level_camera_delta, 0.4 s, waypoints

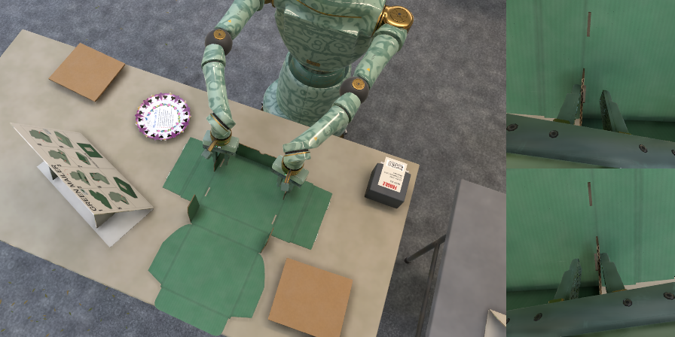R -93 1333 628, -5 98 -17, -96 0 28, 30. L 126 1337 532, -10 99 -14, -85 -1 53, 30. Base. Camera 2140, 1 91 41, 100 -1 0

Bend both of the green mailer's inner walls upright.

R498496502500504500505 L503495499500496501504
